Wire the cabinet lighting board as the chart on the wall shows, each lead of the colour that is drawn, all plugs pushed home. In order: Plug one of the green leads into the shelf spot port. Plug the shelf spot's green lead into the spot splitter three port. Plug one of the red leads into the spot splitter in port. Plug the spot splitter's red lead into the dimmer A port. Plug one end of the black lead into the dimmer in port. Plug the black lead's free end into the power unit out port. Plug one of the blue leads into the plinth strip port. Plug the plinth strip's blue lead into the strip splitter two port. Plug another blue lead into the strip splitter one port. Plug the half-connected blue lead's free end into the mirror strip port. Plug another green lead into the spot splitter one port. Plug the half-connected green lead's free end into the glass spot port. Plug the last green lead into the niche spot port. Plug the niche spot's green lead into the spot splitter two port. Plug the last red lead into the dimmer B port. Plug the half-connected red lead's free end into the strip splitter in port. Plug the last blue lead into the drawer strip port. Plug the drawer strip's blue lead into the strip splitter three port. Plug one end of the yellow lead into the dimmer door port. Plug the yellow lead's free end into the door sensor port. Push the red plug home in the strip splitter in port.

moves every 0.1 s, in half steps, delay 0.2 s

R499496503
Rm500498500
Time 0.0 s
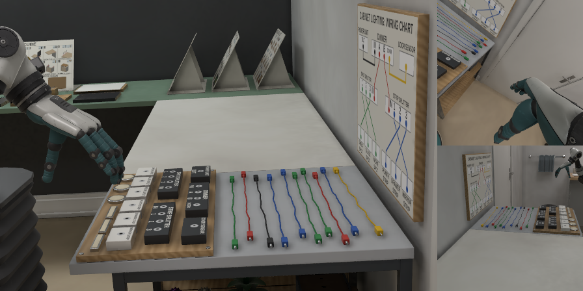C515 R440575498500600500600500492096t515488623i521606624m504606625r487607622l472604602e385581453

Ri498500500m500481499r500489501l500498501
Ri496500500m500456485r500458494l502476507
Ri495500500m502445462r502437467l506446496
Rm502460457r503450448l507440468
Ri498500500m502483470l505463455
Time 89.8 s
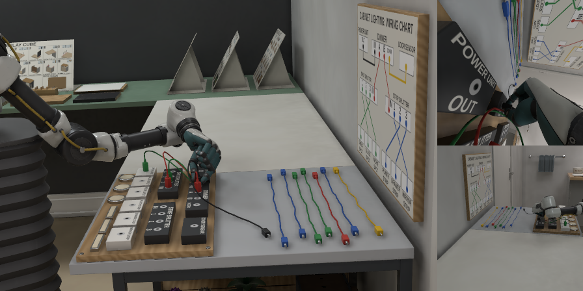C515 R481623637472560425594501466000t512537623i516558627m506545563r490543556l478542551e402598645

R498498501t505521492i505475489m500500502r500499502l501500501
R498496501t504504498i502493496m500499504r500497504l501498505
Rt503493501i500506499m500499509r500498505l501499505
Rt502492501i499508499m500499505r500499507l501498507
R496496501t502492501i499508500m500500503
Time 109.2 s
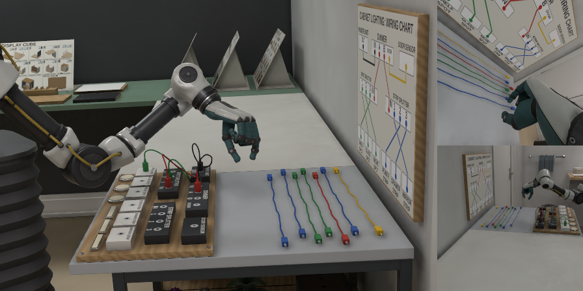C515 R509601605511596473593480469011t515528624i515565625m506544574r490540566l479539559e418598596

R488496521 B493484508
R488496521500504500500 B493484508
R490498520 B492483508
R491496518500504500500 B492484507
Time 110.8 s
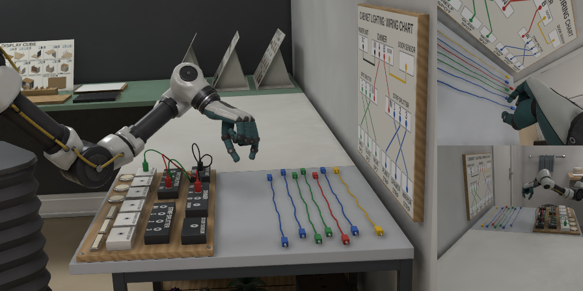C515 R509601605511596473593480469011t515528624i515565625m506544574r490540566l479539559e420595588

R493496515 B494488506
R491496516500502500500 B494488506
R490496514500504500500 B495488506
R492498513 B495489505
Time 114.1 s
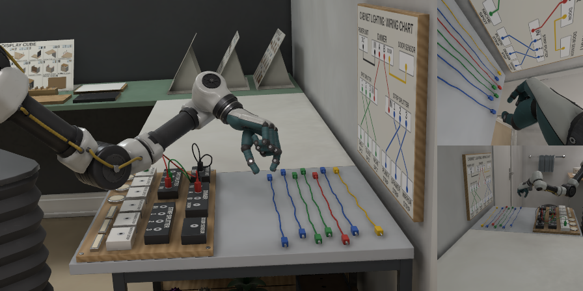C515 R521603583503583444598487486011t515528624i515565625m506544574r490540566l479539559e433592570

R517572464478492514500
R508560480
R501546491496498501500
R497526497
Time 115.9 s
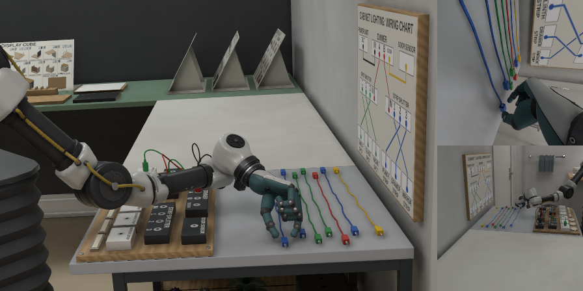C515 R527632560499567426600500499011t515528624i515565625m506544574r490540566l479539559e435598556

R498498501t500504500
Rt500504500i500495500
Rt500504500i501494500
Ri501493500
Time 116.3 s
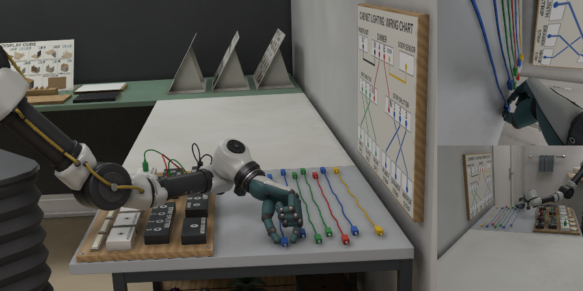C515 R527634559499567426600500499007t515531624i515563626m506544574r490540566l479539559e434598555

Rt500504500i501492499
Rt501500500
Rt501505498i502492497m500500499r500501499
Rt501511496i502487495m500500497r500500497l500500497
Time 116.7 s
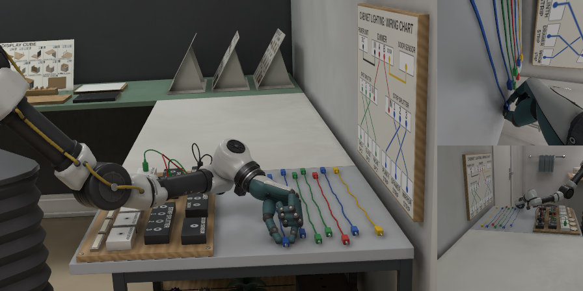C515 R527634559499567426600500499003t515534625i515559627m506544574r490540566l479539559e434598555

Rt501515495i503485494l501500497
R496494501m500500497r500500497
R496470508m500500497r500500497l501501498
R493440515504500501500m500500497r500500497l501500498
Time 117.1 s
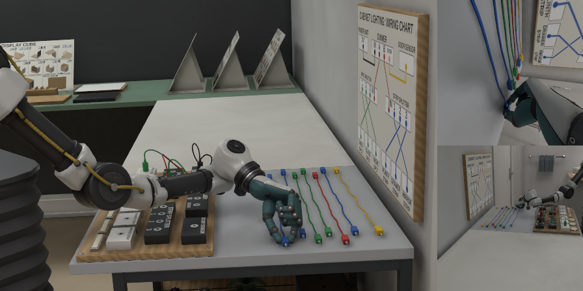C515 R527634559499567425600500499001t515535624i516557626m506544572r490540563l479539557e434598555

R487408522514500504500t502510498i501490497m500500497r500500497l500500498
R474394522525498506500t501506498i500494498m500500497r500500497l500500498
R461392522534496507500i500493498m500500497r500501498l500501498
R449400524540494505500t502508498i501491497m500500497r500501498l500501498
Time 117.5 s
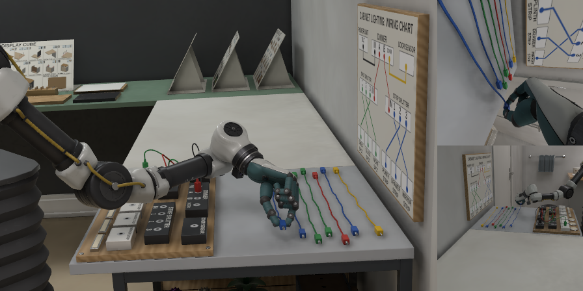C515 R526623563498571429600501499001t515534624i517558626m506544568r490540560l479540554e435598556

R438420528540490500500t502510497i502489496m500500497
R429442532540486494500t502512497i502488496r499501498l500501499
R419462535544482493500t502513496i502487496m500501498l500501499
R417472536549478493500t502515495i502486495r500501499
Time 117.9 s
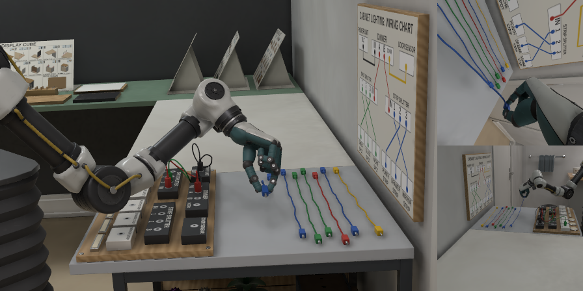C515 R516606568501586450600502505002t515534624i516557626m507544564r490541558l479541552e434599553

R421478534550472493500r500502499
R424484531552466490500
R428488530550466497500
R432490529543468508500
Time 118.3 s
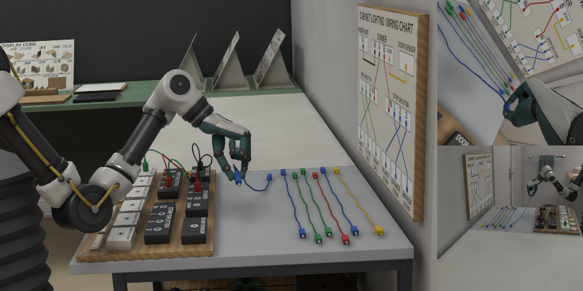C515 R502602576512597479598492520001t515535624i516557626m507545563r490542556l478542551e426606545

R434492534538468516500
R434492536533466522500
R441496536523470528500
R447500531515474535500
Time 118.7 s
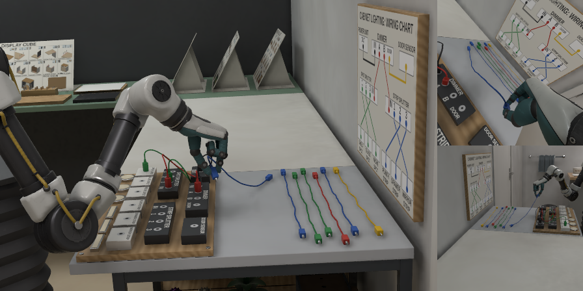C515 R490600583509599509592488538001t515535624i516557626m507545563r490543556l478542551e421609528

R456504531505478538500
R456504531501480540500
R437504537510474539500
R414504543523468536500
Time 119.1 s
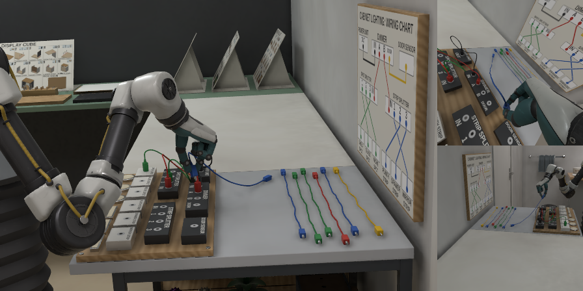C515 R479601588486598516585504553001t515535624i516557626m507545563r490543556l478542551e427604518

R395506546537466532500
R387510547545468526500
R387520547545472524500
R395532546541476519500
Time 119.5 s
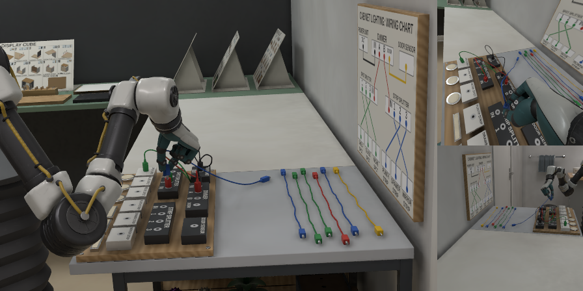C515 R462602596461589525571511570001t515535624i516557626m507545563r490543556l478542551e429601512

R422550538531482515500
R452562528519488510500t501511496i502488495
R479562514508494506500t501513496i502486495
R491550505t501509497i502491497
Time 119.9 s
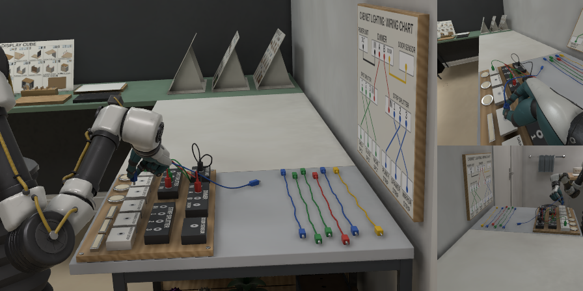C515 R444609604447576538558501581001t515535624i516557626m507545563r490543556l478542551e415607507

R498530501t501506498i501494498
R498512501m500500501r500500501l500500501
hold
Rm500499502
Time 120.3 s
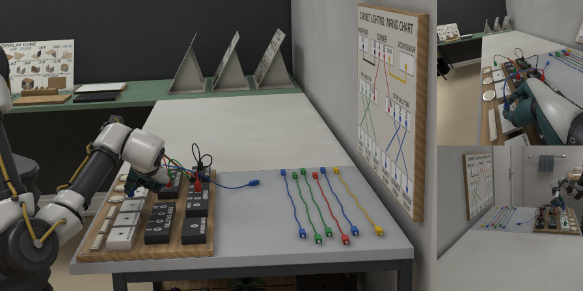C515 R443617605445574538557500582002t515534624i516558626m507545563r490543556l478542551e407610508

hold
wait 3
R499498504
hold
hold
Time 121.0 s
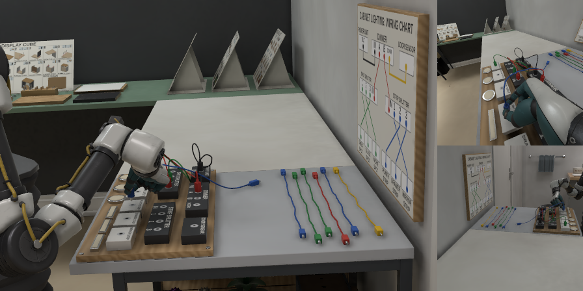C515 R443617605445574538557500582002t516534624i516558626m507544565r490543557l478542552e407610508

hold
R498504501503500497500
R497508499504500494500
R497510499
R498506501
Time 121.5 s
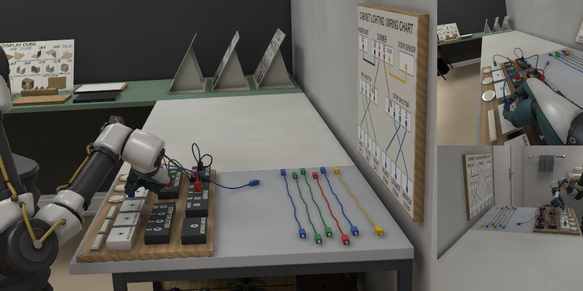C515 R443618606445574539557499582002t516534624i516558626m507544565r490543557l478542552e407610509

R499506503
R499504503
R498506501
R498504501
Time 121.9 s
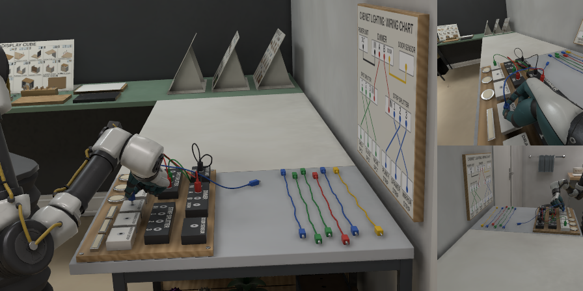C515 R443620605447575540557497582002t516534624i516558626m507544565r490543557l478542552e405610508

R498506501
R498506501t499507498i501492498r500499501l501499501
Rt499508498i501491497m500500499r500499500l501499500
Rt500510497i502489496m500501499r500500499l500500499
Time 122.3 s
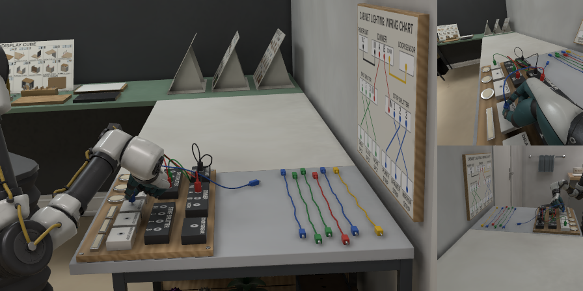C515 R443621605447575540557497582002t516534624i516558626m507544565r490543557l478542552e405610508

Rt500508498i501491497m500501498
Rt500507498i501493498m500500499
Rt500509498i501492498
Rt501510497i502490497
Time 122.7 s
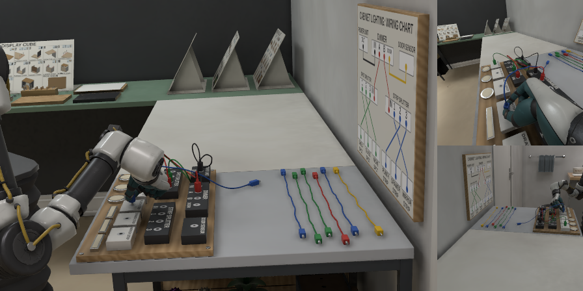C515 R443621605447574540557497582002t515534624i516557626m507545564r490542557l478541552e404610508

Rt501512497i502488496
Rt501513496i502487495
Rt501514495i502485494m500501499r500501499
R498502501t502521492i504479491
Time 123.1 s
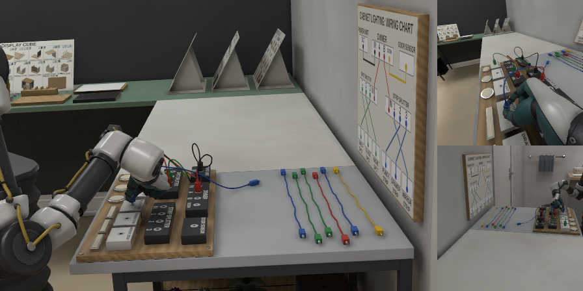C515 R443621605447574540557497582001t516535624i516558626m507545563r490542556l478541551e404610508

R497506499t502524490i505476489
R496508499t502524490i505475489
R496510499
R496512499
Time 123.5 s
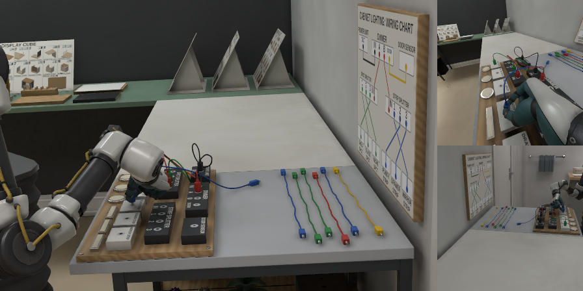C515 R443621605447574540557497582001t516535624i516557626m507546562r490543556l478541551e404610508

R497514497
R497516497
R497520499
hold
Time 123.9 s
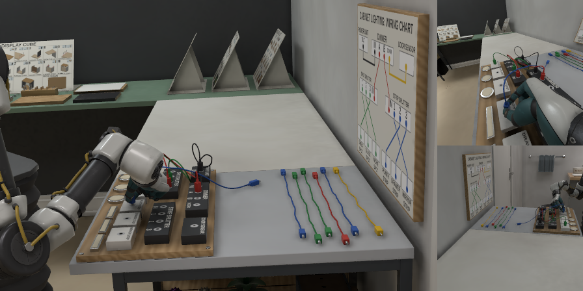C515 R443622605447574541557496582000t516536623i516558626m507546562r490543556l478541551e404610507

R494516500
R495510498497500499500
hold
hold
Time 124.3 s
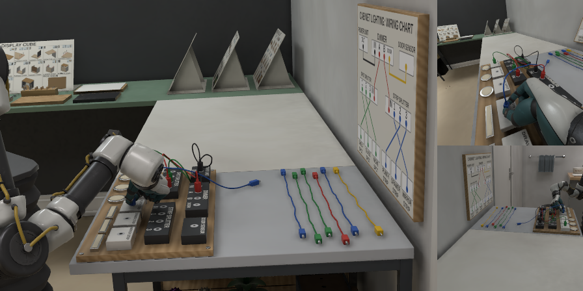C515 R443624605447574541557496582000t517536623i516558626m507546562r490543556l478541551e403610507

R497510497
hold
Rt500522491i505473488
R497510499
hold
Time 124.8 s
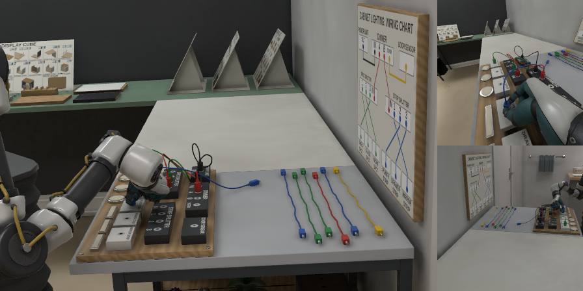C515 R443624605447575541557495582000t517537623i516558626m507546562r490543556l478541551e403610507

hold
R498504501t499511496i502486495
R499498503t499500500i499500500
Rt500498500i500502500
R498498501t500496500i500504500
Rt500493500i500508499m500500502r500499502l500500501
Rt499493500i499507499m500497504r500497503l501499504
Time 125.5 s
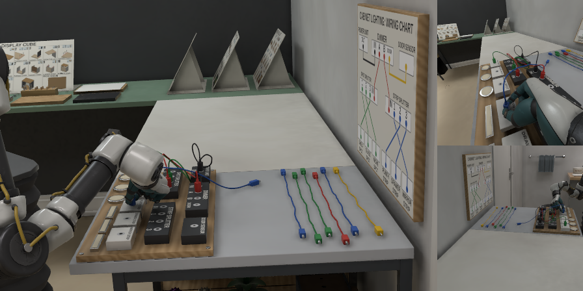C515 R443624605447575540557496582003t517535624i516560626m507546562r490543556l478541551e403610508

R499496503t499497501i499503500m500497506r500499505l500499503
R501492502i499500500m500498508r500499503l501498505
R511472494m500500503
R521446486499498498500t499500500m500500502r500499505l501499504
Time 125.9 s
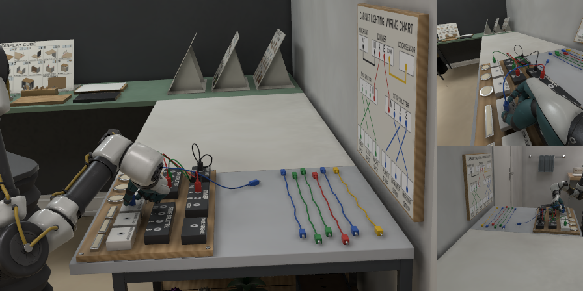C515 R443624605447575540557496582012t516528624i515567626m507543566r490541559l478541554e403610508

R524410489500494489500i500499500m499500502l500500502
R523380500503488480500r500500504l500500502
R526364518506476468500m500500502
R533362533506466462500m500501502
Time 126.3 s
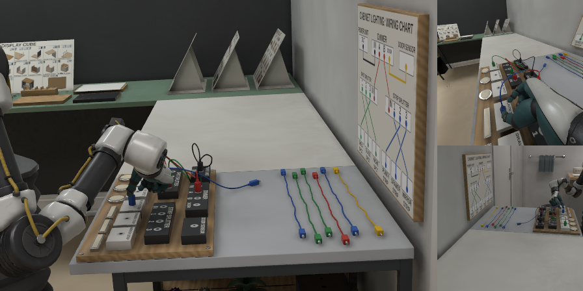C515 R446615603448576539556495583011t515528624i515566626m507542571r490540564l479539559e413605502

R546376547510462452500
R556394556517466445500
R564420562521476439500
R564444562522486437500
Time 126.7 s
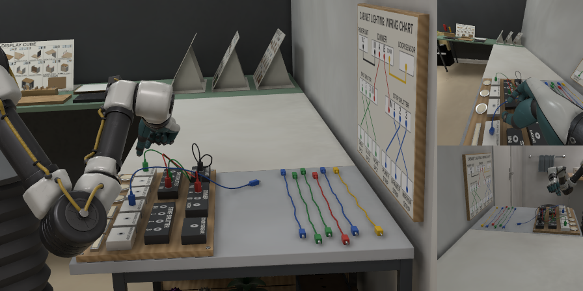C515 R453590607461586534536480591011t515528624i515566626m506543573r490540566l479539560e432599510

R563468558518490438500
R562480556515492442500
R565490558510490445500
R566496559505486449500
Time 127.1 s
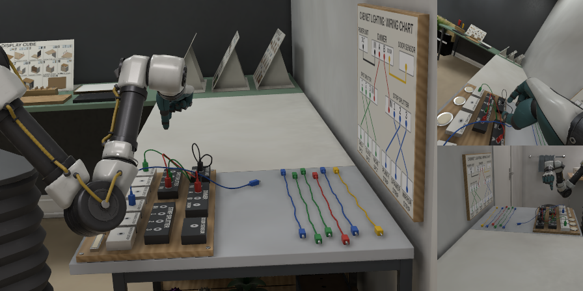C515 R467579619492590543512459590011t515528624i515566626m506543574r490540566l479539560e435601531

R566502561498484454500
R566508561495484455500
R566520559493484456500
R563530558489484457500
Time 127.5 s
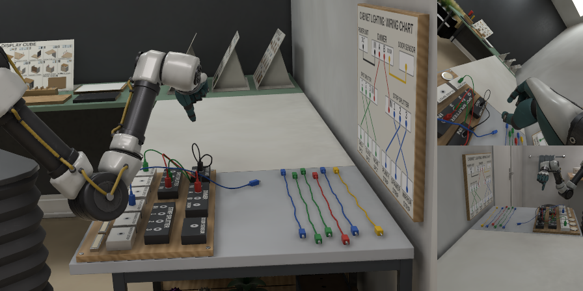C515 R481578630517587547489455588011t515528624i515566626m506543574r490540566l479539560e434600548

R559546553487484458500
R553560549485484459500
R542582540485482459500
R532596531483480459500
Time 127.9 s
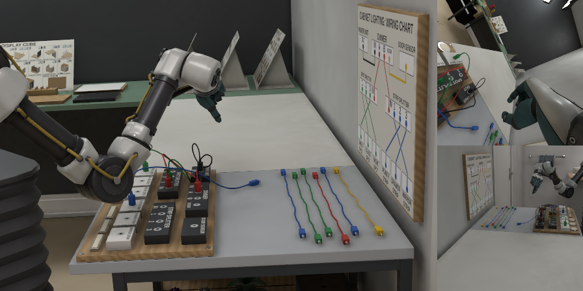C515 R495584642536583544468467589011t515528624i515566626m506543574r490540566l479539560e435595562

R523606524486480460500
R519608519488480462500
R515602514492482467500
R512590511495484474500
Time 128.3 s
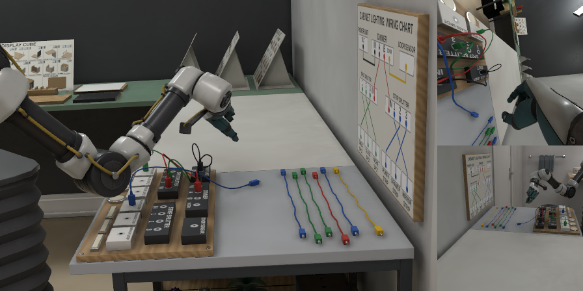C515 R503601648551576542450486586011t515528624i515566626m506543574r490540566l479539560e432595567

R506572506497490484500
R501554504499496492500
R499532503
R496512501
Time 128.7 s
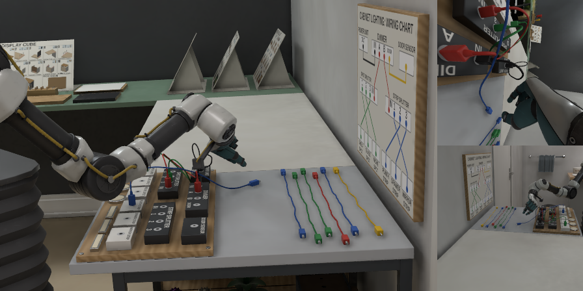C515 R506619651559568544440499580011t515528624i515566626m506543574r490540566l479539560e430596567

hold
hold
hold
hold
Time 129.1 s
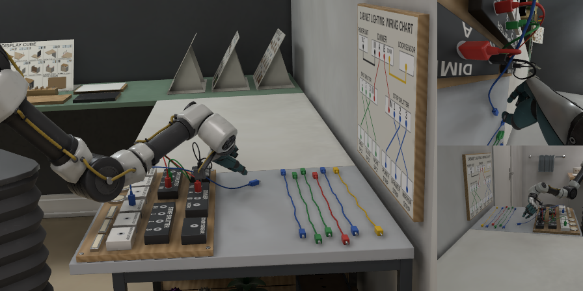C515 R506623651559567545440500580011t515528624i515566626m506543574r490540566l479539560e429597567

hold
R497496499
hold
hold
R496496499
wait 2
R512508511
R529522522499498498500
R540532528
R537536525
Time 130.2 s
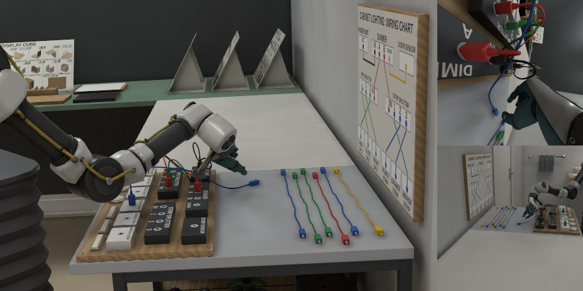C515 R506624651559567545440500580011t515528624i515566626m506543574r490540566l479539560e429597567

R525536517
R513532508
R503518503
Rt500505500i500494500
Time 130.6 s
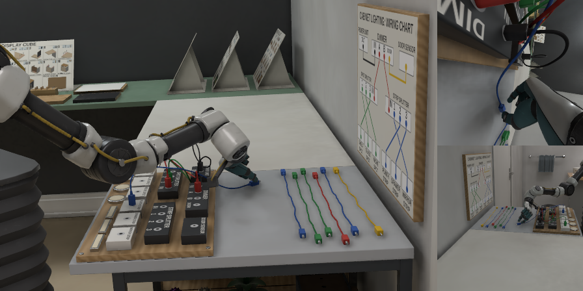C515 R514631656559567545439500580011t515528624i515566626m506543574r490540566l479539560e436588572

hold
Rt500505500i501493500
Rt500505500i501493500
R497498499t500504500i501493500
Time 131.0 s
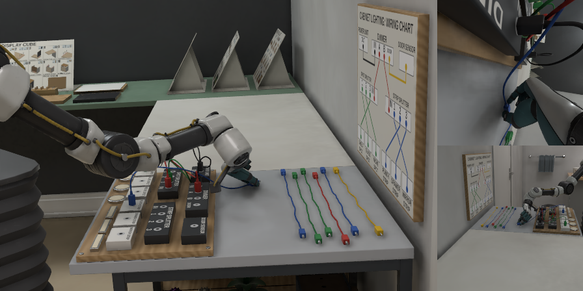C515 R514634657560567545440500580006t515531624i515562626m506543574r490540566l479539560e437587573

Rt500501500i501494499
Rt501505498i502491497l500500499
Rt501511496i502487495m500500497r500500497l501500497
R497496497t502516495i503485494
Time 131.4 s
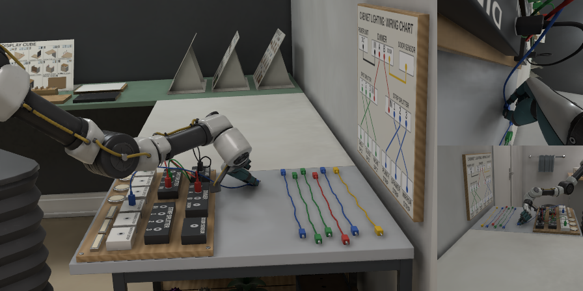C515 R514634657559567545439500580002t515534625i515559627m506543574r490540566l479539560e437587573

R494480494m500500497r500500497l501501497
R488456491499500503500t502516495i503485494m500500497r500500497l501500497
R485422488503504508500t501513496i501487495m500500497l500500498
R482398485504508518500t501508498i500491497m500500497r500500497l500500498
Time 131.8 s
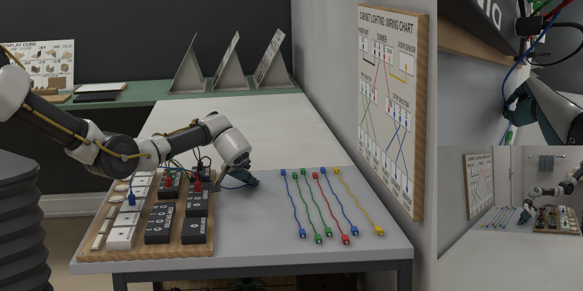C515 R514633656559567545440500580001t515534624i517557626m506543571r490540563l479539557e437587573

R482376479507512527500t501510497i501490497m500500497r499500497l500500498
R483368476511512536500t502512496i502488496m500500497l500501498
R483362470515510543500t502514495i502487495m500500497r500501498l500501498
R481362464519508546500t502515495i502485494m500500497r500501498
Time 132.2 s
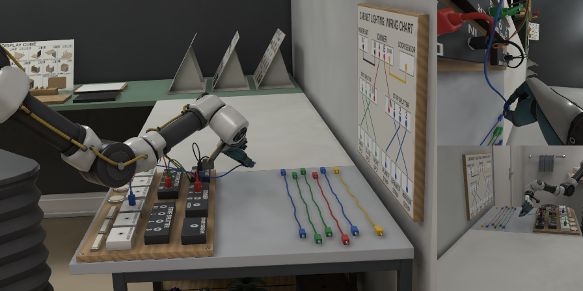C515 R511617653555571544443493582001t515534624i516557626m506544567r490540559l479540554e436591570

R473374448519506546500i503485494m500501498l500501499
R461390433517502547500r500501499l500501499
R451414416511500549500m500501499
R443434406507500550500r500501499
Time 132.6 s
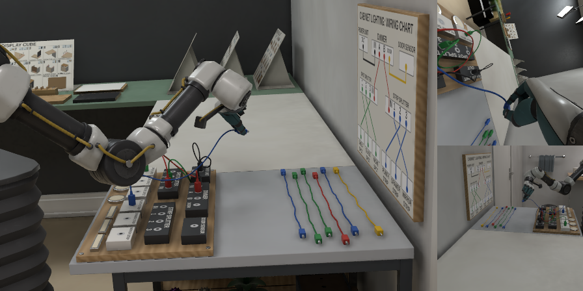C515 R507592647536579549454469583001t515535624i516557626m506544564r490541557l478541552e442589563

R435454396500500553500
R430470393492502554500
R427482390481502555500
R426492388473502556500
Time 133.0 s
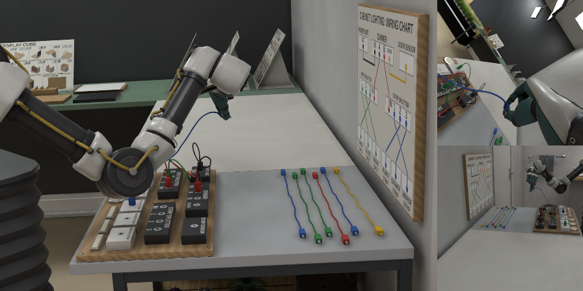C515 R497579629511584553468452582001t515535624i517557626m506545563r490542556l478541551e448589542

R427502390467504556500
R428512392461506556500
R429526396458506555500
R432540399457506553500t503515495r499501500
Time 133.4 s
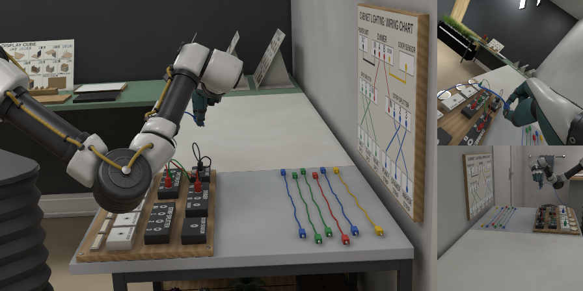C515 R482578608481590540487458590001t515535624i517557626m506545563r490542556l478541551e451583515

R441566411460506548500
R450590424467508544500
R463608445473508537500
R475614458477508531500t503513496i501488496
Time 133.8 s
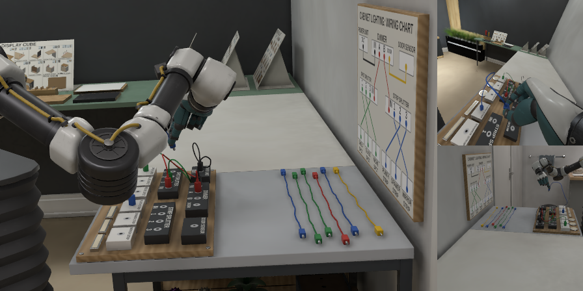C515 R468586588452586517501481598001t515535624i517557626m506545563r490543556l478541551e450569492

R482604474484504521500t503514495i501486495
R488590485488500513500t503516495
R494568494494498506500
R497550499t502515495
